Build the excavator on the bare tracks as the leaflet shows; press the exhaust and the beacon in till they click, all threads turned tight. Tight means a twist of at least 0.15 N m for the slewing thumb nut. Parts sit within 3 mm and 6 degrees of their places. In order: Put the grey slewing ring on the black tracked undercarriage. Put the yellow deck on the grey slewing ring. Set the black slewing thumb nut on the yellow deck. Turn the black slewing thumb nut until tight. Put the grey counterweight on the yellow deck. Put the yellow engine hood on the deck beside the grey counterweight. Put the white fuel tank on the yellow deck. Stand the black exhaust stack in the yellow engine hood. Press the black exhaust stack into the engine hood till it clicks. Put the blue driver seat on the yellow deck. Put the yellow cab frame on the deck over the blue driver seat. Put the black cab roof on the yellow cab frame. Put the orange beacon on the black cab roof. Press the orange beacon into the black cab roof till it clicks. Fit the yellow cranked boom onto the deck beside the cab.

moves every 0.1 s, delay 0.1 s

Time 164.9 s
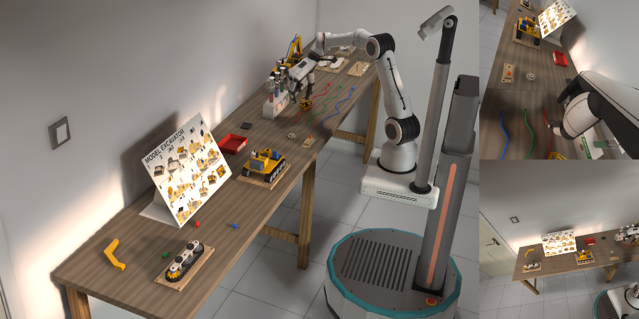C532 R574832929500600497412499453032t521529676i521604678m509562605r486557594l470555584e647740860

R515504548502506500500
R515507548502506500500
R514512543502505500500
R510518531502504500500
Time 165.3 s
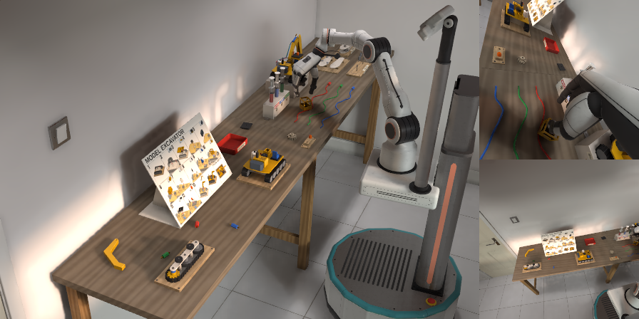C532 R581835951500600498408499461032t521529676i521604678m509562605r486557594l470555584e647749873

R506520518502503500500
R502512506
R501503500
hold
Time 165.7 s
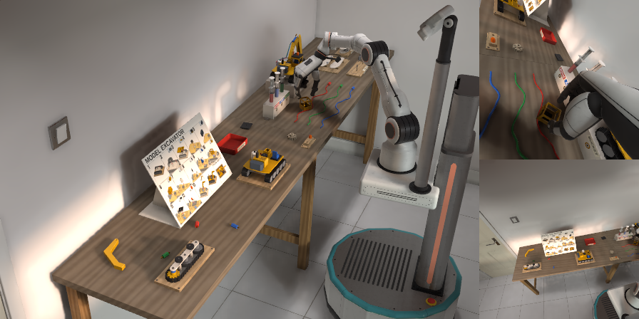C532 R584842958500600499407500464032t521529676i521604678m509562605r486557594l470555584e647755880

hold
hold
R500499499
R500502499
R502507499
